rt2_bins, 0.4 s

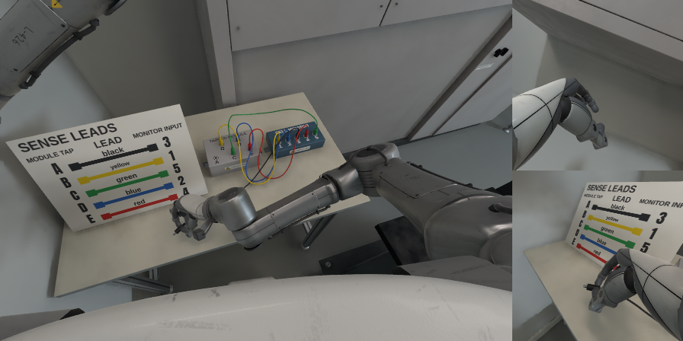R 350 180 61, -26 43 -87, 79 61 7, 0, tips 18 39 122, 20 61 123, 7 48 68, -11 46 61. L 704 250 549, 51 50 -70, -85 18 -49, 13, tips 16 -30 122, 18 -71 124, 6 -47 80, -11 -44 71. Base. Head -7 58. Camera 125 -7 696, 52 -6 -85, -12 -99 0

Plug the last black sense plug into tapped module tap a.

0 145 108 175 100 72 166 255 129 134 124 129 122 124 128 128 128 128 128 128 128 128 128 128 128 128 222 128 128 128 128 128 128 128 128 128 128 128 128 128 128 128 128 128
